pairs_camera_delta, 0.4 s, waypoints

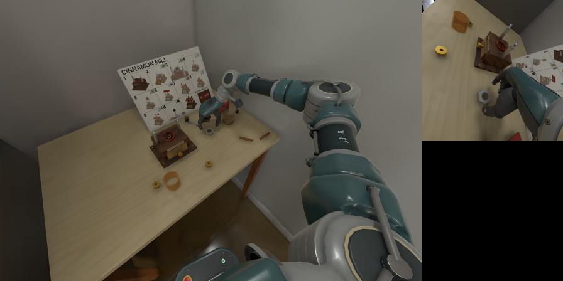R -9 -68 711, 0 64 77, -96 21 -17, 39, tips 15 9 124, 15 84 125, 6 43 75, -10 40 66, -21 39 59. Base. Camera 557, 0 -64 -77

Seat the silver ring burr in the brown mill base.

position x=+0 y=+5 z=+6 rotation rx=+0.0 ry=+0.0 rz=+0.0 grip=-7 thumb thumb_x=+0 thumb_y=+5 thumb_z=+0 index index_x=+0 index_y=-5 index_z=+0 middle middle_x=+0 middle_y=+0 middle_z=+0 ring ring_x=+0 ring_y=+0 ring_z=+0 little little_x=+0 little_y=+0 little_z=+0 | base forward=+0 left=+0 turn_left=+0.0
